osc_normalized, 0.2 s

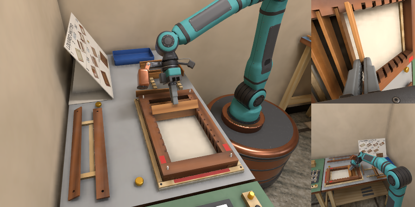R 605 308 82, -5 64 -77, -7 76 64, 5. Camera 794 966 607, -13 -77 -62, -99 16 2

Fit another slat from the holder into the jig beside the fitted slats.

[0.004, -0.005, -0.007, 0.020, -0.028, -0.021, 1.00]
